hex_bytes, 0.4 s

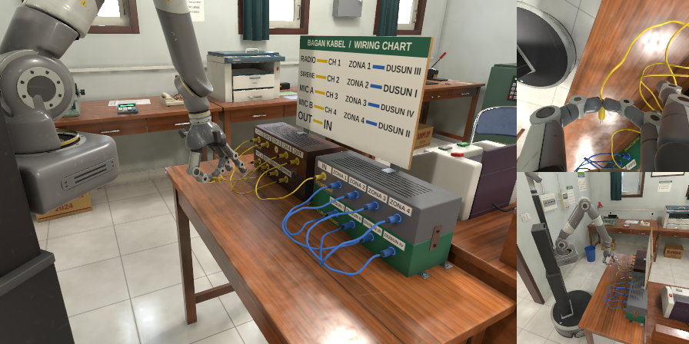R -135 403 956, 14 99 -1, 64 -9 76, 1, tips 0 -14 158, 30 98 175, 0 10 160, -30 102 174. Base. Camera 494, 0 37 93, 100 0 0

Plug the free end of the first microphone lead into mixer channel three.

82096751776E93327EFFF8008387E38007E38128007B97CE8007E480A800800800
